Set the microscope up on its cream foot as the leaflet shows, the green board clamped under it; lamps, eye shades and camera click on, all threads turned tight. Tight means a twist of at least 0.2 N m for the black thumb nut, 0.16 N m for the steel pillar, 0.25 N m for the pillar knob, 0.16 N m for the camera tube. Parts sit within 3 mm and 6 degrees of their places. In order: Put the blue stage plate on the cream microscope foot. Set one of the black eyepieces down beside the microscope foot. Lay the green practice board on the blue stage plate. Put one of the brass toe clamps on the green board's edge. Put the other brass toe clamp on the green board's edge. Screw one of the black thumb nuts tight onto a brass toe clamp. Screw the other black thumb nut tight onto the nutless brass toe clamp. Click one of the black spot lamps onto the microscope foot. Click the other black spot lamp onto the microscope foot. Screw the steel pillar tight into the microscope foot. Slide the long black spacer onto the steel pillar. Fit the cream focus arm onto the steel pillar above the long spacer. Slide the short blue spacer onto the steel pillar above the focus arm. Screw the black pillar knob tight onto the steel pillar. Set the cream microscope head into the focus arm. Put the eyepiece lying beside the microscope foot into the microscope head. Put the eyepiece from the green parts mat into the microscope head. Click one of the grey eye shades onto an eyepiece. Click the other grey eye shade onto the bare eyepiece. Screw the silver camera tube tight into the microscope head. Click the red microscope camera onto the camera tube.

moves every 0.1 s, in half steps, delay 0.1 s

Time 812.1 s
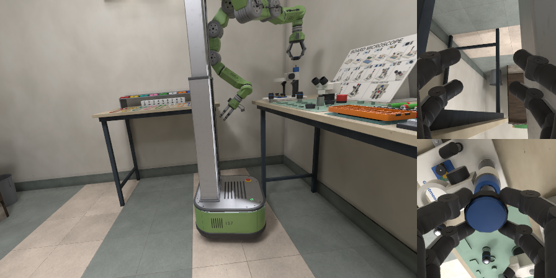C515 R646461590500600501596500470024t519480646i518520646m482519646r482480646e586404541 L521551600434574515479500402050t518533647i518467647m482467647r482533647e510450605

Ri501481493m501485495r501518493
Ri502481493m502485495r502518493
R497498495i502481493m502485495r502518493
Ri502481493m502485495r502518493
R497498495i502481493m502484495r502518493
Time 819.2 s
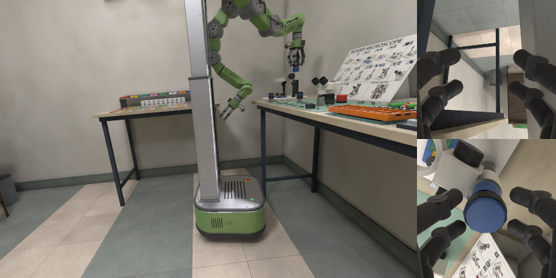C515 R646472590500600500568500573044t518470646i518530646m482530646r482470646e587423542 L521551600434574515479500402050t518533647i518467647m482467647r482533647e510450605

R497498496500386500500
R498498498500386500500
R498498498500386500500
R498498498500386502500
R497498496500386502500
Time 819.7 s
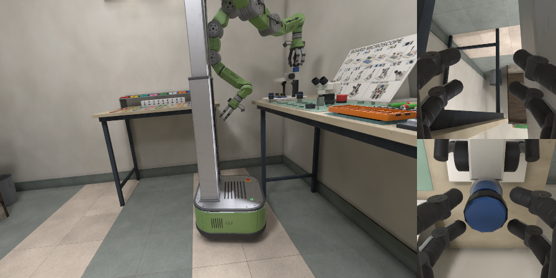C515 R646472590500600500480500598044t518470646i518530646m482530646r482470646e587423542 L521551600434574515479500402050t518533647i518467647m482467647r482533647e510450605

R497498496500386500500
R498498498502386500500
R498498498502384500500
R498498498500386500500
R498498498500386500500
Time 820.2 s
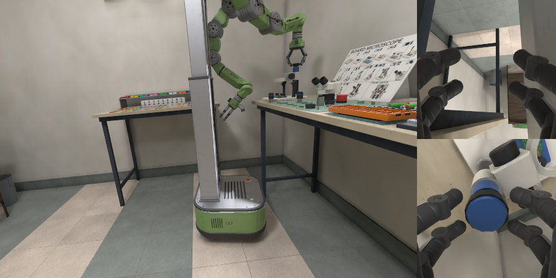C515 R646472589500600500402500519044t518470646i518530646m482530646r482470646e587420541 L521551600434574515479500402050t518533647i518467647m482467647r482533647e510450605

R498496498500386500500
R497498496500386500500
R498498498500386500500
R498498498502386500500
R498498498502386500500
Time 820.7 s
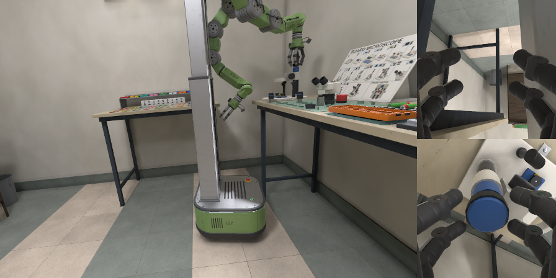C515 R646471590499600500428499431044t518470646i518530646m482530646r482470646e587417541 L521551600434574515479500402050t518533647i518467647m482467647r482533647e510450605

R497500496500386500500
R498498498500386500500
R496498499502386500500
R498498498502386500500
R497500496500386500500
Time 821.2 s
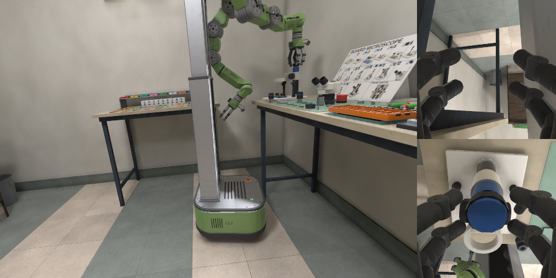C515 R646471590500600500526500403044t518470646i518530646m482530646r482470646e586414541 L521551600434574515479500402050t518533647i518467647m482467647r482533647e510450605

R498498498500386500500
R498498498500412500500
R500498498502456500500
hold
R497498496500500500500
